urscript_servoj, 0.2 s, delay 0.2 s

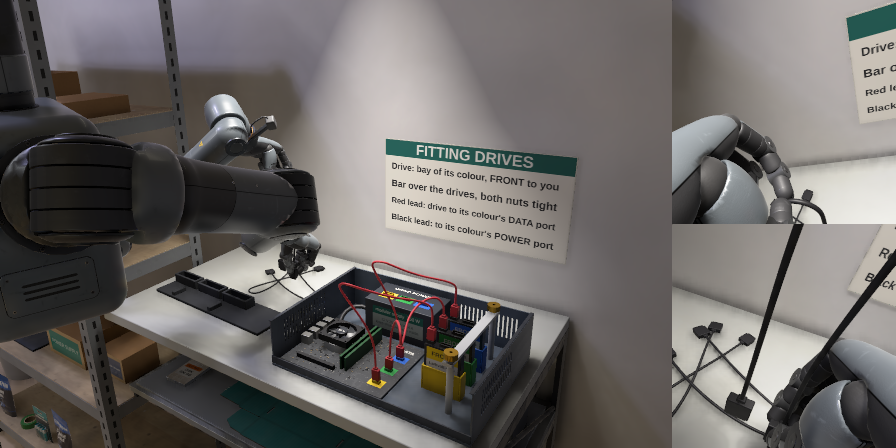R joints 78 1 -99 62 43 -41 101, 571 267 102, -9 30 -95, 98 20 -2, 1, tips 16 39 123, 24 57 125, 6 57 124, -13 41 58. L joints 17 31 -9 124 6 -100 70, 571 288 302, 27 -17 -95, -71 -70 -7, 0, tips 17 -38 107, 24 -51 108, 6 -45 65, -13 -42 58. Torso joints 713. Base. Camera 9 -790 636, 51 79 -34, 83 -55 -3
servoj([1.3661, 0.0110, -1.7256, 1.0795, 0.7574, -0.7113, 1.7626]) # right
rq_move(251) # right
set_thumb([0.016, 0.039, 0.123]) # right
set_index([0.024, 0.057, 0.125]) # right
set_middle([0.006, 0.057, 0.124]) # right
set_ring([-0.013, 0.041, 0.058]) # right
servoj([0.3033, 0.5359, -0.1655, 2.1716, 0.0964, -1.7499, 1.2194]) # left
rq_move(255) # left
set_thumb([0.017, -0.038, 0.107]) # left
set_index([0.024, -0.051, 0.108]) # left
set_middle([0.006, -0.045, 0.065]) # left
set_ring([-0.013, -0.042, 0.058]) # left
set_torso([0.713])
set_base([0.000, 0.000, 0.0000])

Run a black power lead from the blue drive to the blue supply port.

servoj([1.4276, 0.2333, -1.6976, 1.2878, 0.7738, -0.7350, 1.7581]) # right
rq_move(255) # right
set_thumb([0.025, 0.083, 0.094]) # right
set_index([0.022, 0.030, 0.111]) # right
set_middle([0.006, 0.034, 0.110]) # right
set_ring([-0.013, 0.042, 0.057]) # right
servoj([0.2676, 0.5614, -0.0889, 2.1931, 0.2558, -1.6569, 1.0511]) # left
set_thumb([0.018, -0.041, 0.106]) # left
set_index([0.024, -0.049, 0.107]) # left
set_base([0.000, 0.000, -0.0002])
